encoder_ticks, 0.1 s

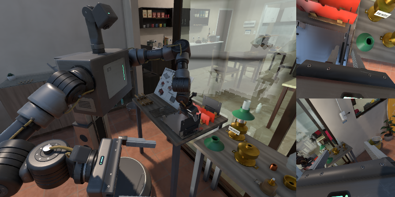R joints -33 58 54 140 -40 -10 -82, 444 -431 358, 93 32 -17, 28 -94 -21, 110. L joints 102 1 -127 99 -74 -11 53, 550 149 118, 33 33 -88, 71 -71 0, 40. Torso joints 748. Base. Camera 505 -620 634, -28 85 -45, 96 29 -4
1673,2706,2662,3639,1597,1931,1121,110,3210,2054,599,3179,1211,1923,2649,40,748,0,0,2048

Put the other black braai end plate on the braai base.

1674,2706,2662,3640,1597,1930,1121,110,3264,2083,610,3224,1215,1940,2615,40,748,0,0,2048
